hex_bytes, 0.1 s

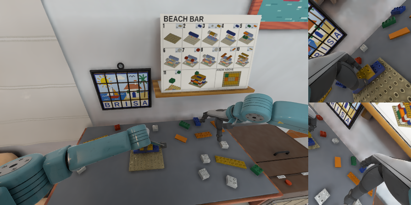R 261 395 367, 0 100 0, -28 0 96, 96, tips 15 -12 123, 21 106 124, 4 106 125. L -43 491 350, 0 100 1, 7 1 -100, 15, tips 15 -24 124, 18 -64 125, 7 -45 63. Base. Head -16 34. Camera 548, 0 56 83, 100 0 0

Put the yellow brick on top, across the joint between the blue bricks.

8008008008008008000008008008008008008008008008007FA7FF7BE800800800FE8800800800800800800800800800800800800800800
